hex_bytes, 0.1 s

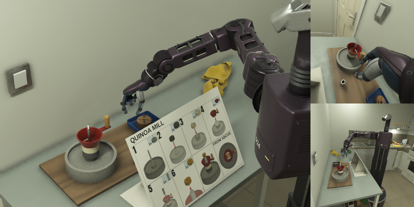R -74 958 1347, -6 96 -29, -99 -2 14, 16, tips 12 19 104, 13 60 105, 5 37 62, -8 34 55, -18 33 50. Base. Camera 1175, 0 57 82, 100 -1 0

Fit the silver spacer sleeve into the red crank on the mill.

7D17F788385F82F735BDB800800800800800800800800800800800800800800800800800800
